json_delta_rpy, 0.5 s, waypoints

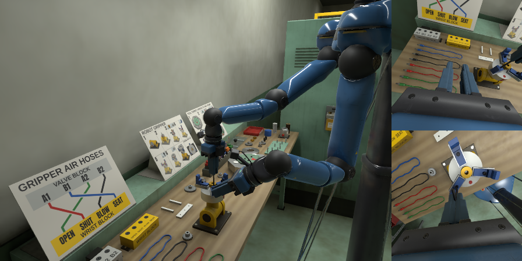R 550 223 1074, 0 0 -100, -50 -87 0, 4. L 493 419 1099, 81 -14 -57, -17 -98 0, 20. Base. Camera 347 1181 1542, 26 -92 -29, -96 -27 -3

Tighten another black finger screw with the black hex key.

{"right": {"position": {"x": 0.5, "y": 0.4, "z": -9.2}, "rotation": {"roll": 0.4, "pitch": 0.3, "yaw": 29.7}, "grip": 0.00}, "left": {"position": {"x": 0.0, "y": 0.1, "z": -0.1}}, "base": {"forward": 0.0, "left": -0.1, "turn_left": 0.0}}
